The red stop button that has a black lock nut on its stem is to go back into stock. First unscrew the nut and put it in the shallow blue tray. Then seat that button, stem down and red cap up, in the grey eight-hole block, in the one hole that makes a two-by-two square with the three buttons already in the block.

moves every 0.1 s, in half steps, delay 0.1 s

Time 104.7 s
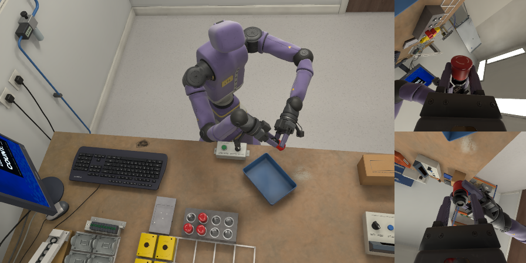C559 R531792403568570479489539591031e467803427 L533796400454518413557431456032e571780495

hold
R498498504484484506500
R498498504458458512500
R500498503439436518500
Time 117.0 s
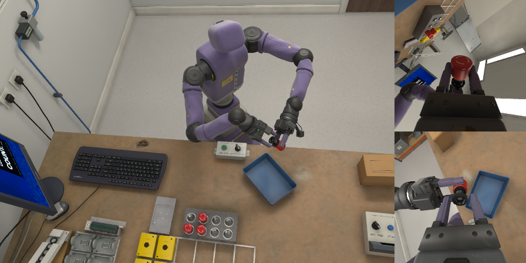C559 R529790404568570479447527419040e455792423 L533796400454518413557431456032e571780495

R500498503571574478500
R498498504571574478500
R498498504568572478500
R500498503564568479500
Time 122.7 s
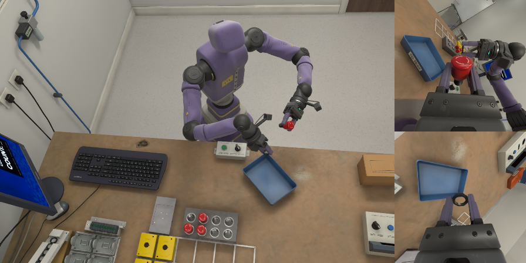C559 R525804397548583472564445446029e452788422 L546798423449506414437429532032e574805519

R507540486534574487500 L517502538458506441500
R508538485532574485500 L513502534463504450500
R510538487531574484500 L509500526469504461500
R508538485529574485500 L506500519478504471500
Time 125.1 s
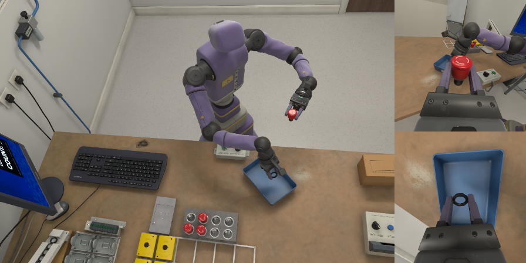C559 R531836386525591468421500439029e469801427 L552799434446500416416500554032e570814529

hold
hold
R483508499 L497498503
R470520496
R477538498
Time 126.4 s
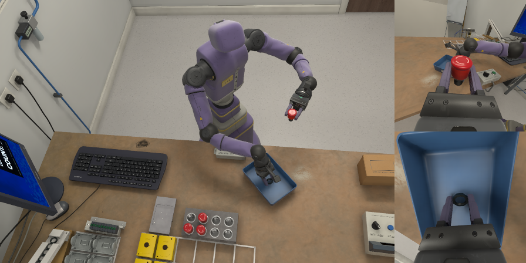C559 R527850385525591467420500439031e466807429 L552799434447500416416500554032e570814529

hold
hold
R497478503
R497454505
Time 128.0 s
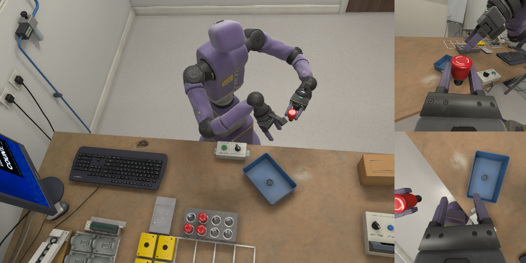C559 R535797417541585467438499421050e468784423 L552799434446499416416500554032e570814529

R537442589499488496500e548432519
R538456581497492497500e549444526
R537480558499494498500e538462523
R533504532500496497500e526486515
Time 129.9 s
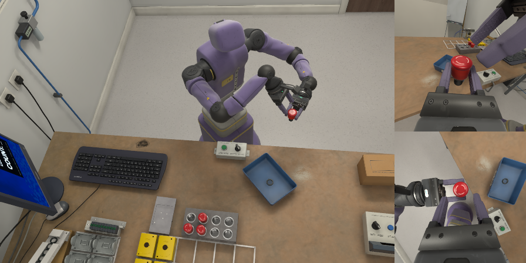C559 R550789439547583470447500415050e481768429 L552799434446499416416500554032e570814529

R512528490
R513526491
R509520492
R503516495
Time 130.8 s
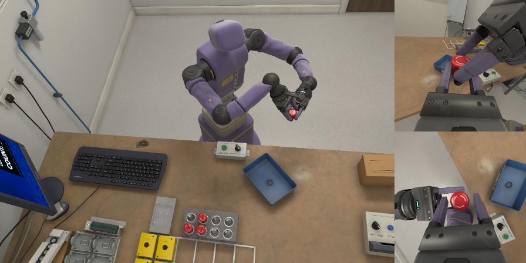C559 R554797436547583470447499415050e483773429 L552799434447499416416500554032e570814529

R497498500500500500460
R497498500500500500460
R496498501500500500490
R496498501500500500490
R497498500500500500490
hold
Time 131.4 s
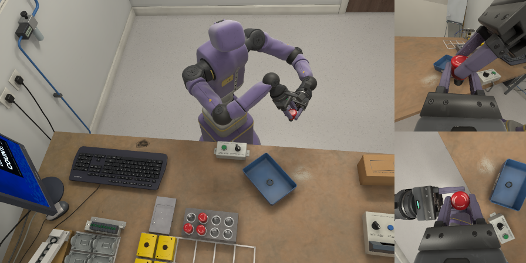C559 R554796436547583470447499415035e483773429 L552799434447499415415499553032e570814529

hold
hold
hold
L497498503499500498518
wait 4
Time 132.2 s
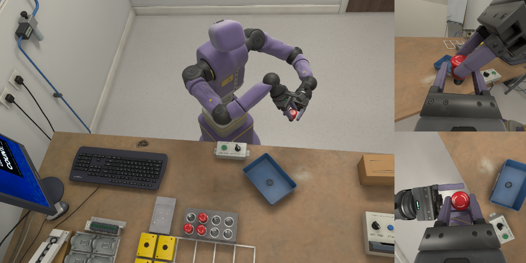C559 R554796436546583470447499415035e483773429 L552799434447499415415500553050e570814529

hold
L501498510
L512498526
L524500543
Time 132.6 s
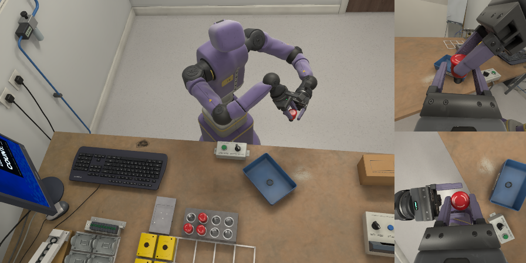C559 R554796436546583470447499415035e483773429 L553799436447499416415500553050e570814529

L530500553
R488500495500504500500 L530498553
R470504484500506500500 L526498546500502500500
R453508469501510502500 L518498537
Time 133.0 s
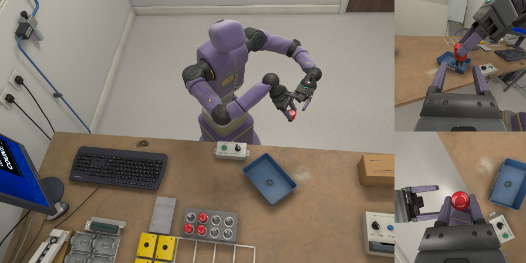C559 R553797435546583469445499416035e482773428 L560799447447499415415500553050e570812539

R437510457503516503500 L512498526
R423510447503518503500 L507498518
R411512439501520502500 L502500509
R404516435501524502500
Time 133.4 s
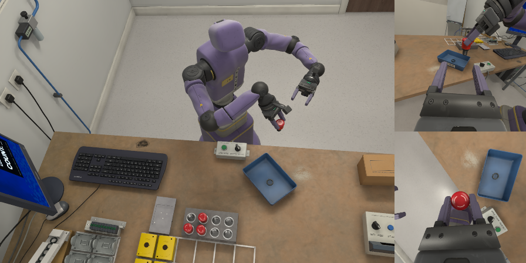C559 R538799424541584466436500423035e470775423 L563799452446499416416500554050e569811544

R403516433503524503500
R403516433503524503500
R404516435501524502500
R404516435500524503500
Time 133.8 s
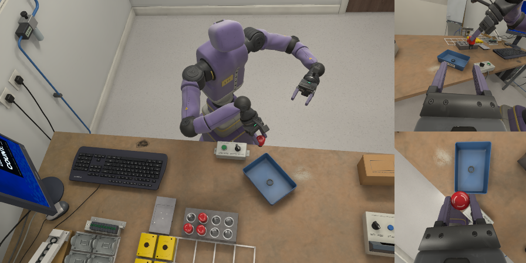C559 R517803409534585460423501436035e450779421 L563800452446499416416500554050e569811544

R403514433500524503500
R403514433500524503500
R403516433498524501500
R404514435498524501500
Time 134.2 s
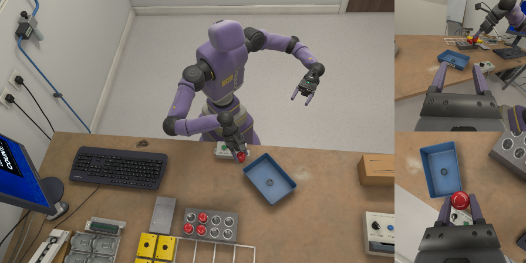C559 R496807395525586455413500451035e433780425 L563800452446499416416500554050e569811544

R404514435498524501500
R404514435497524500500
R404514435497522500500
R404514435497522500500
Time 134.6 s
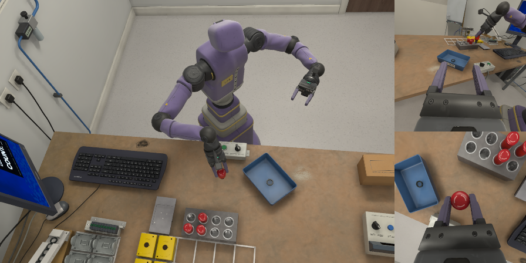C559 R475810380517585451406500467035e421781431 L563799452446499416416500554050e569811544

R404514435496524498500
R407512438494524500500
R414510442494522500500
R426510450496518501500
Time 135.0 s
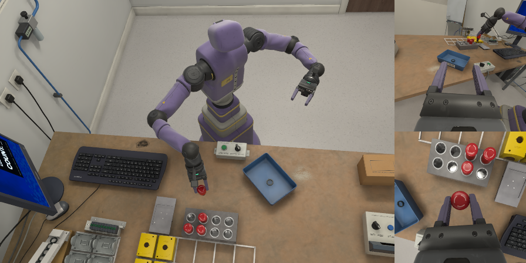C559 R454814365509584447401500483035e416781435 L563799452446499416416500554050e569811544

R439508460496516501500
R454504471497512500500
R467502481497508500500
R481500490
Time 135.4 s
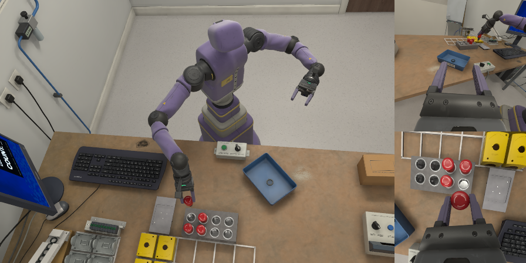C559 R442816356504583445400500493035e417781434 L563799452446499416416500554050e569811544

R492500497498502501500
R496498498
hold
hold
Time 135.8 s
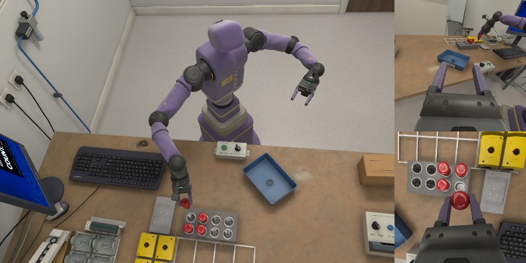C559 R440816355503583444400500495035e418782434 L563799452446499416416500554050e569811544

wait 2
R501498504
R502498506 L502500506
R502496506
R502496506
hold
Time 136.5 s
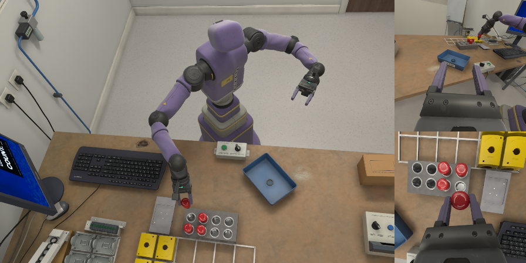C559 R440816355503583444400500495035e417782434 L563800452446499416416500554050e569811544

hold
R504504486
R508514469e539504472
R508528467499500498500
R506538474
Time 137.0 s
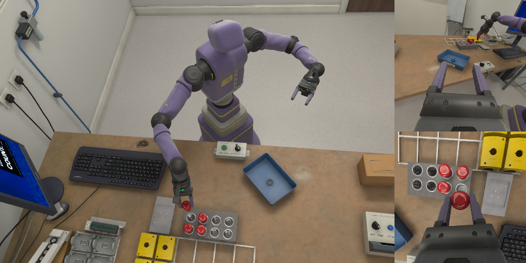C559 R441818352503583445400500495035e421782431 L563800452446500416416500554050e569811544

R502544487
R500540500
R498534504
R501530504
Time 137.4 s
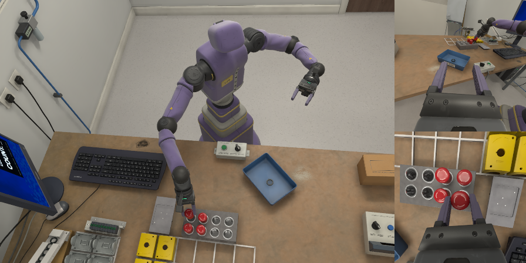C559 R442828347503583444400500495035e426785429 L563800452446500416416500554050e569811544

R501522504
R501516504
R501508504
R501502504
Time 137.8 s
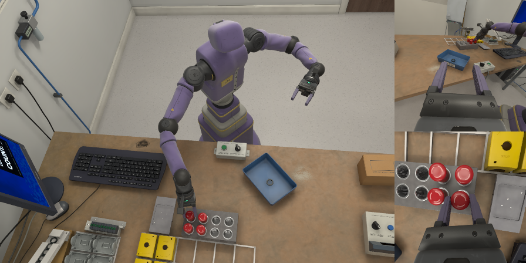C559 R442834347503583444400501495035e426787429 L563800452446500416416500554050e569811544

hold
hold
R500500503
hold
hold
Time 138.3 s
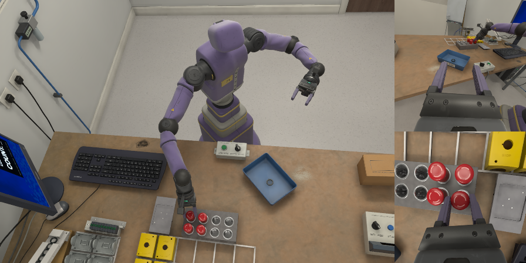C559 R442834347503583444400501495035e427788429 L563800452446499416416500554050e569811544

R497500503
hold
R497500503
R498500504
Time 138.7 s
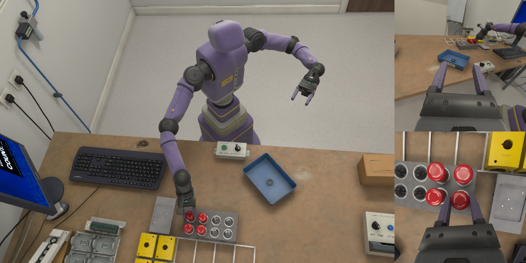C559 R442834347503583444400501495035e427788429 L563800452446499416416500554050e569811544

hold
R501498504
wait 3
R501498504
R501500504
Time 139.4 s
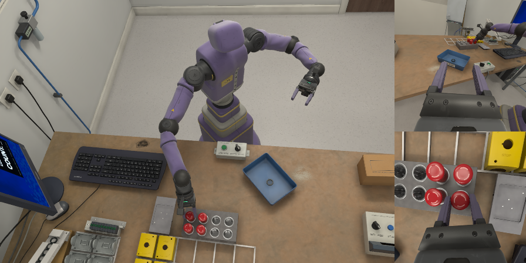C559 R442835347503583444400501495035e427788429 L563800452446499416416500554050e569811544

R501502504
R501502504500500500510
R501498504500500500504
hold
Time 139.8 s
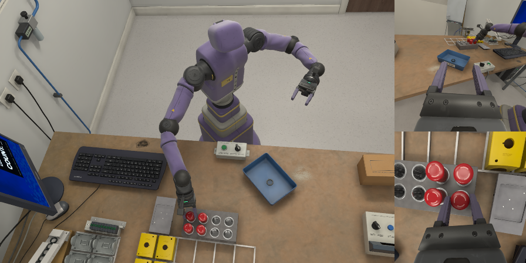C559 R442835347503583444400500495043e427788429 L563800452446499416416500554050e569811544

hold
R498498504
hold
hold
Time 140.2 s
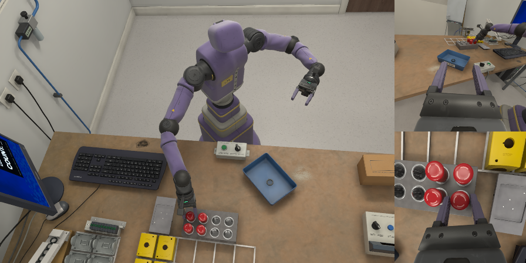C559 R442836347503583444400501495039e427788428 L563800452446499416416500554050e569811544

hold
R501480504
R502460506
R500452513
R499448520
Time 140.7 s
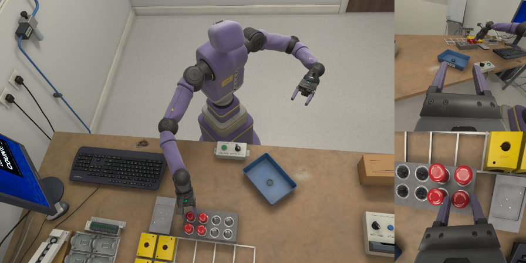C559 R442831347503583444400501495039e426787429 L563800452446499416416500554050e569811544

R499440533
R498434544
R498436547
R498442541
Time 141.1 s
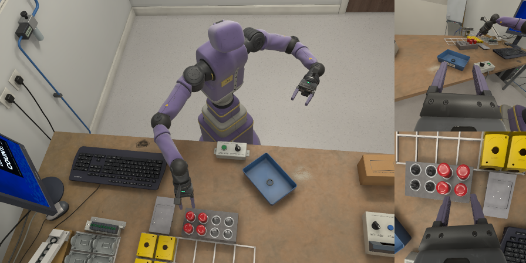C559 R441819354503583444400500495039e419782433 L563800452446499416416500554050e569811544

R499454533
R500468524
R499482514
hold
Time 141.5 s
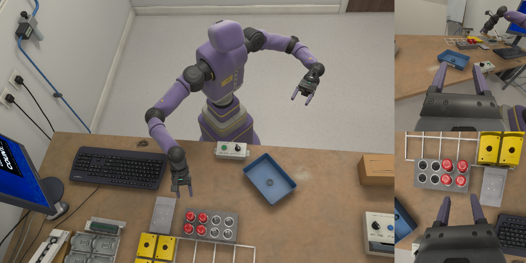C559 R441809361503583444400500495039e414779437 L563800452446499416416500554050e569811544

hold
hold
hold
hold
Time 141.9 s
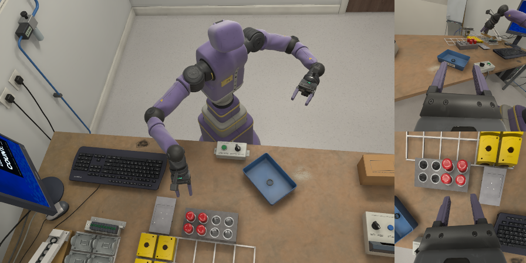C559 R441808361503583444400501495039e414779437 L563800452446499416416500554050e569811544

hold
hold
hold
hold
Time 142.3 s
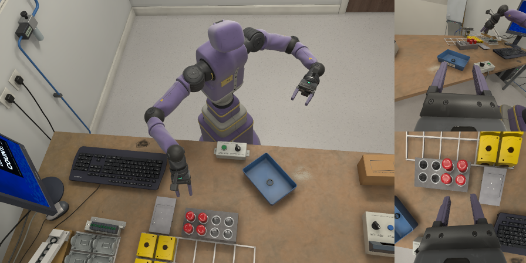C559 R441808361503583444400501495039e414779437 L563800452446499416416500554050e569811544

done
